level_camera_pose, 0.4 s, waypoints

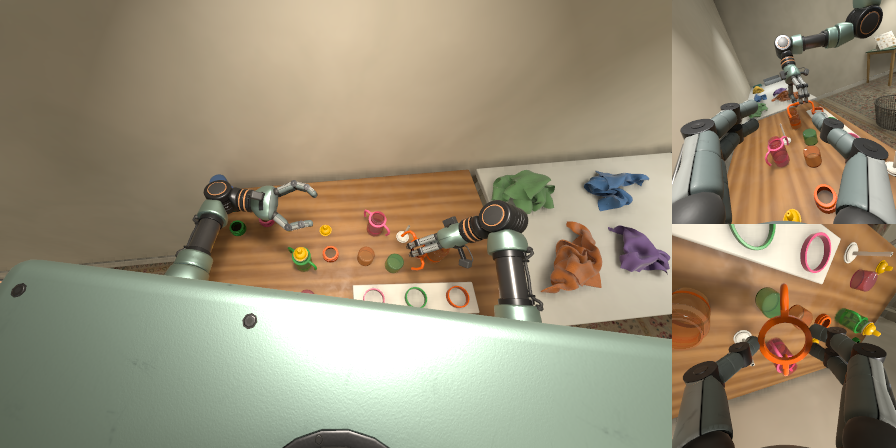R 242 701 252, -49 87 4, -83 -45 -34, 53, tips 0 -35 145, 12 35 147, -12 35 146. L -70 589 321, 99 0 -13, -12 33 -94, 60, tips 0 41 146, 12 -36 147, -12 -36 147. Base. Camera 874, 0 91 42, 100 0 0
R561675313451587504417455466053t500500500i500500500m500500500 L483647330599500487488533406060t500500500i500500500m500500500 B500500500

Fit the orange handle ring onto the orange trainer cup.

R580684319499600504406501466038t500514497i500489499m500489498 L483647330599500487488533406053t500495499i500504499m500504499
